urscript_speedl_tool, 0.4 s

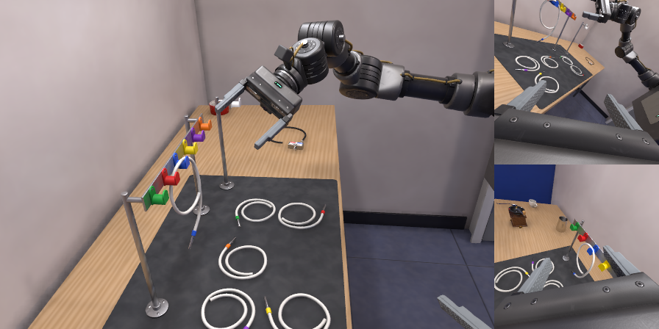R -34 292 660, -72 40 -57, -69 -53 50, 97. L 181 440 304, -25 22 94, 88 -34 32, 110. Camera 635, -4 50 86, 100 7 0

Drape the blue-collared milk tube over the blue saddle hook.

speedl(in_tool([0.016, -0.029, -0.044, -0.01, 0.00, 0.00]), a=5) # right
rq_move(0) # right
speedl(in_tool([0.000, 0.000, 0.000, 0.00, 0.00, 0.00]), a=5) # left
rq_move(0) # left
